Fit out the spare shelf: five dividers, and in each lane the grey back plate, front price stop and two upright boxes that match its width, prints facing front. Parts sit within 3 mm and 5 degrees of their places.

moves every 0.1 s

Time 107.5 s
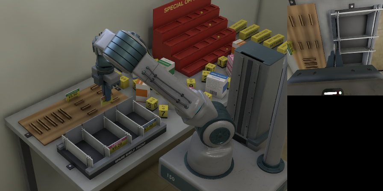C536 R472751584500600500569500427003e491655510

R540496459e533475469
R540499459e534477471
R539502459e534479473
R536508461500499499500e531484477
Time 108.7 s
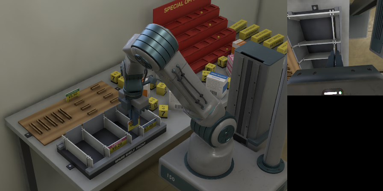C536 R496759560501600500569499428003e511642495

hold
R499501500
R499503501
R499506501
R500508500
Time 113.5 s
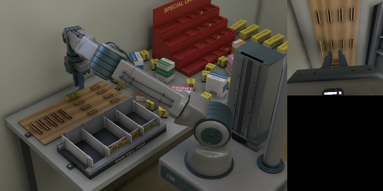C536 R437761621501600499569499428020e476684544

R474521527
R484520517
R493513507
R497505502
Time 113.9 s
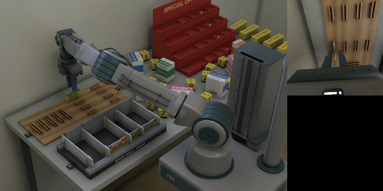C536 R430768629501600499569499428020e476696556

hold
hold
hold
R500504500
R500510500501499500500
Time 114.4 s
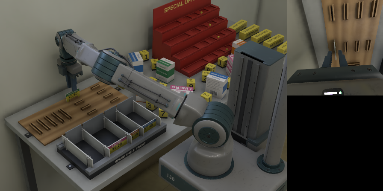C536 R429769629501600500569499428020e476696556

R500516500
R500518500
R501516500
R501512500
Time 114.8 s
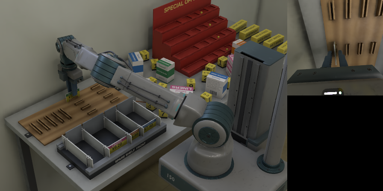C536 R430775629501600500570500428020e475699555

hold
hold
R500500500
R500500500500500500480
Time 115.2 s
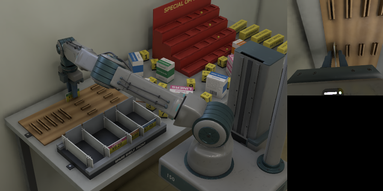C536 R430777629501600501570500428020e475699555

hold
hold
hold
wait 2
R500487500
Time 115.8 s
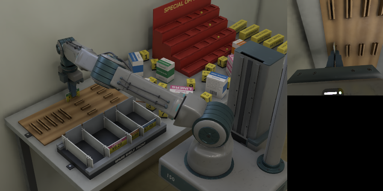C536 R430777629501600501570500428003e475700555

R501474498
R504468489e499479485
R508471478
R511475465
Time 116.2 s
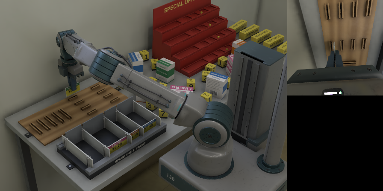C536 R432765623500600501570500428003e475692550

R515477457
R518481452
R518484450
R518486449e509470451
